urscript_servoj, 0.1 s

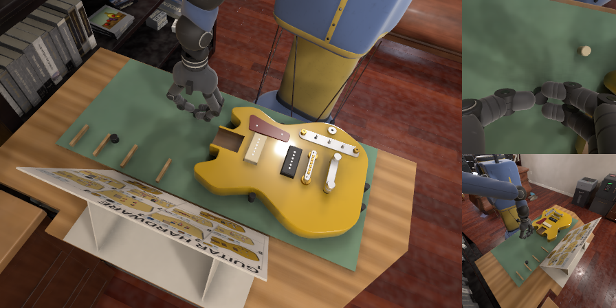R joints 119 28 -118 110 -69 18 61, 722 -108 32, 0 -1 -100, -32 95 -1, 7, tips 0 -16 158, 15 12 161, -15 15 161. Torso joints 551. Base. Camera 1154 244 716, -47 -24 -85, -56 82 8
servoj([2.0726, 0.4875, -2.0682, 1.9192, -1.1976, 0.3214, 1.0570])
rq_move(243)
set_thumb([0.000, -0.016, 0.158])
set_index([0.015, 0.012, 0.161])
set_middle([-0.015, 0.015, 0.161])
set_torso([0.551])
set_base([0.000, 0.000, 0.0000])

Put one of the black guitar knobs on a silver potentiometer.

servoj([2.0888, 0.4863, -2.0701, 1.9194, -1.1987, 0.3369, 1.0568])
rq_move(255)
set_thumb([0.000, -0.009, 0.154])
set_index([0.015, 0.005, 0.156])
set_middle([-0.015, 0.007, 0.156])
set_base([0.000, 0.000, 0.0004])
